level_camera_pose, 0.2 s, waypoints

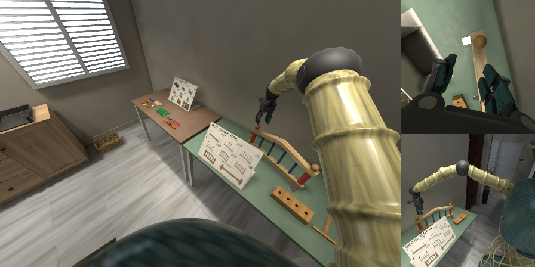R 430 567 746, 1 100 0, 100 -1 6, 56. Base. Camera 887, 0 68 73, 100 0 0
R607642436501600500600499506056 B500500500

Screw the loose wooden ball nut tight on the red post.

done
